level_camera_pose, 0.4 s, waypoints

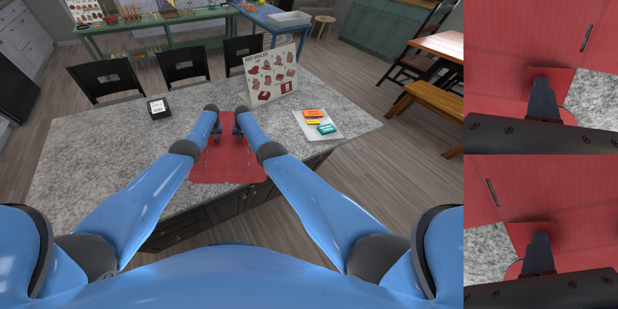R 51 717 619, 0 99 13, -100 0 0, 0. L -101 718 619, -1 100 8, -100 -1 0, 0. Base. Head 0 55. Camera 1758, 0 82 57, 100 0 0
R513679405500599513400500500000 L475679405499600508400499500000 B500500500 E500500

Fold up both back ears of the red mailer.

R515675405500599514400500500000 L472676405500600509400500500000
